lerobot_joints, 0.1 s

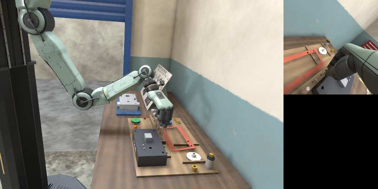R joints -15 23 99 -34 -96 46, 683 56 917, 6 -4 -100, 74 -67 7, 0, tips 19 46 148, 22 66 150, 8 53 80, -13 49 72. Torso joints 629. Base. Camera 748 -782 1343, -20 92 -32, 97 23 7
{"j1.pos": -15.4, "j2.pos": 23.3, "j3.pos": 99.3, "j4.pos": -33.8, "j5.pos": -96.1, "j6.pos": 46.0, "grip.pos": 0, "thumb_x.pos": 19.4, "thumb_y.pos": 46.4, "thumb_z.pos": 148.2, "index_x.pos": 22.2, "index_y.pos": 65.8, "index_z.pos": 150.0, "middle_x.pos": 8.0, "middle_y.pos": 52.8, "middle_z.pos": 80.4, "ring_x.pos": -13.3, "ring_y.pos": 48.9, "ring_z.pos": 71.9, "t1.pos": 629.3, "forward.pos": 0.0, "left.pos": 0.0, "turn_left.pos": 0.0}

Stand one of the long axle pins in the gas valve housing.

{"j1.pos": -17.6, "j2.pos": 22.4, "j3.pos": 106.2, "j4.pos": -33.9, "j5.pos": -100.7, "j6.pos": 42.1, "grip.pos": 0, "thumb_x.pos": 20.4, "thumb_y.pos": 52.9, "thumb_z.pos": 146.4, "index_x.pos": 23.1, "index_y.pos": 59.4, "index_z.pos": 147.9, "middle_x.pos": 8.0, "middle_y.pos": 52.7, "middle_z.pos": 77.6, "ring_x.pos": -13.3, "ring_y.pos": 49.9, "ring_z.pos": 68.9, "t1.pos": 629.3, "forward.pos": 0.0, "left.pos": 0.0, "turn_left.pos": 0.0}
